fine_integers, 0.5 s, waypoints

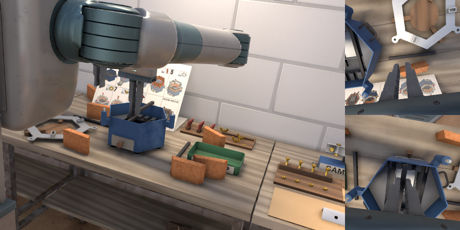R 561 -54 151, 0 0 -100, 0 100 0, 11. L 657 160 187, 0 0 -100, 0 100 0, 14. Base. Camera -499 -587 589, 88 32 -35, 38 -92 11
56102,-5408,15090,21,31409,7,1136,65715,16017,18738,26,31400,-28,1436,0,0,0

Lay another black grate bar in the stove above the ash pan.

56076,-5465,9574,133,31407,2,47,65715,16023,18741,-114,31426,112,1436,48,31,6
